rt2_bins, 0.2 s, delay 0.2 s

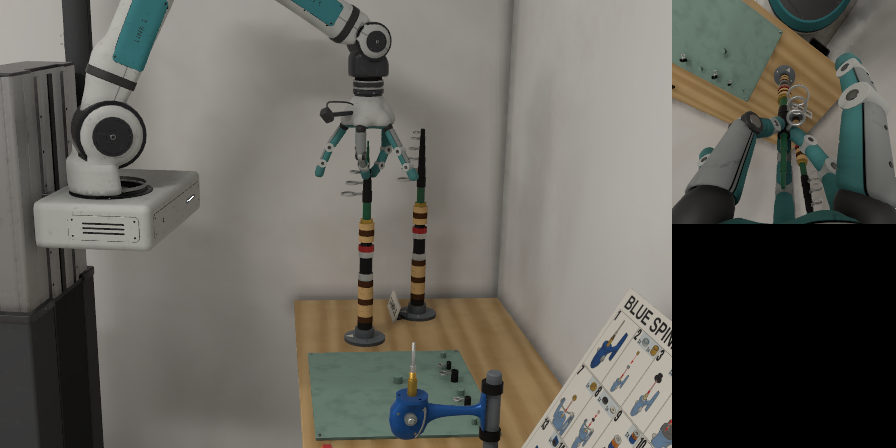R 497 226 346, 1 0 -100, 20 98 0, 8, tips 0 -12 146, 89 -29 145, 8 9 146, -7 10 145, -99 -32 140. Camera 629 -1504 681, -11 96 -25, 99 11 1

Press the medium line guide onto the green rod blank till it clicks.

0 129 128 133 128 128 128 248 128 128 128 128 128 128 128 128 128 128 128 128 128 128 128
